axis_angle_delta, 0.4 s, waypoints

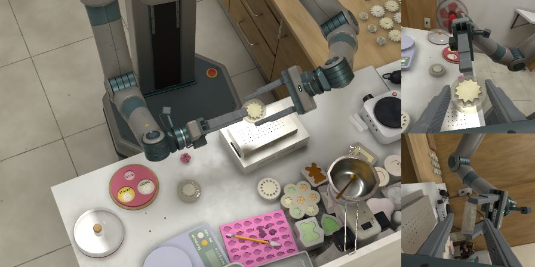R 528 51 959, -8 100 0, 34 3 94, 56. L 530 92 969, -13 -83 -54, -94 -8 34, 66. Base. Camera 1384 -389 2545, -46 17 -87, 32 95 2

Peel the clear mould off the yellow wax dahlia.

right position: 0.1 0.0 0.0; gripper: 1.0
left position: 0.0 0.1 0.0; gripper: 6.3
base: 0.0 -0.1 0.0
